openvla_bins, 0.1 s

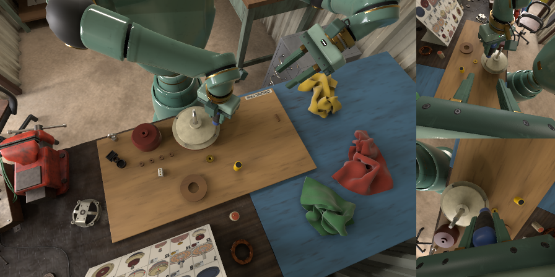R 28 -70 651, 0 38 92, 83 52 -21, 29. L 206 -165 545, -67 48 56, -33 -88 36, 45. Base. Camera 801, 0 -38 -93

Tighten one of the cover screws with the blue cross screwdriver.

128 127 128 128 112 88 44 128 128 128 128 128 128 105 128 128 128
